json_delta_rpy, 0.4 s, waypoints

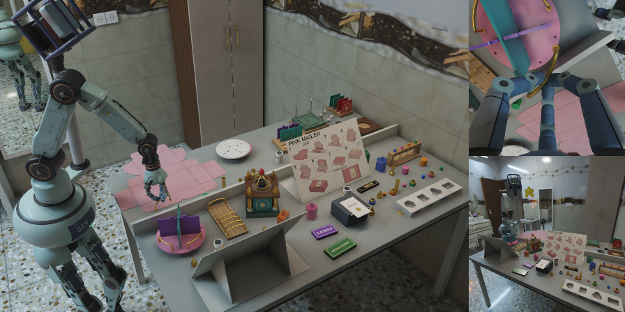R 401 150 183, 8 -3 -100, -96 25 -9, 3, tips 0 -12 146, 7 5 144, -6 5 145. Base. Camera 1266 -909 1271, -36 75 -56, 91 41 -4

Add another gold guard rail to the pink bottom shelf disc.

{"arm": {"position": {"x": 0.9, "y": 0.7, "z": -59.1}, "rotation": {"roll": 0.6, "pitch": 0.1, "yaw": -0.1}, "grip": 0.00, "thumb": {"thumb_x": 0.0, "thumb_y": 7.8, "thumb_z": -3.7}, "index": {"index_x": -6.0, "index_y": -4.6, "index_z": -4.4}, "middle": {"middle_x": 7.7, "middle_y": -6.5, "middle_z": -5.4}}, "base": {"forward": 0.2, "left": -0.1, "turn_left": 0.0}}
